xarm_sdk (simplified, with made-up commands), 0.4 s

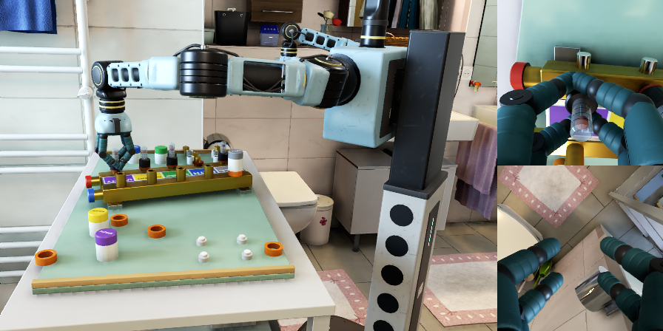R 473 -308 188, 0 0 -100, -1 100 0, 34, tips 18 -25 131, 19 25 131, -19 25 131, -19 -24 131. L 514 458 82, 0 0 -100, -47 -88 0, 0, tips 20 -1 127, 19 -7 131, -19 2 126, -19 6 130. Base. Camera -353 1134 432, 54 -79 -31, -82 -57 4
right.set_servo_cartesian([473.4, -307.8, 188.1, 180.0, 0.1, -179.5])
right.set_gripper_position(257)
right.move_thumb(18.3, -24.7, 130.7)
right.move_index(18.6, 25.2, 131.2)
right.move_middle(-18.6, 24.6, 130.9)
right.move_ring(-18.6, -24.5, 130.9)
left.set_servo_cartesian([514.5, 457.8, 82.1, -179.8, 0.0, -28.1])
left.set_gripper_position(0)
left.move_thumb(19.9, -0.6, 126.7)
left.move_index(18.6, -7.5, 131.3)
left.move_middle(-18.6, 2.5, 125.8)
left.move_ring(-18.6, 6.5, 129.6)
base.move(0.0, 0.0, 0.0)

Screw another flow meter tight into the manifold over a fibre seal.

right.set_servo_cartesian([473.3, -308.1, 188.0, 179.9, 0.2, -179.5])
right.set_gripper_position(254)
right.move_thumb(18.4, -25.0, 130.7)
right.move_index(18.6, 24.9, 131.1)
right.move_middle(-18.6, 24.5, 131.0)
right.move_ring(-18.6, -24.3, 131.0)
left.set_servo_cartesian([514.8, 456.8, 83.3, -179.9, -0.1, -81.4])
left.move_thumb(17.9, -30.2, 101.1)
left.move_index(18.6, 40.2, 75.8)
left.move_middle(-18.6, 39.6, 82.2)
left.move_ring(-18.6, -38.0, 79.5)
base.move(0.0, -0.1, 0.0)
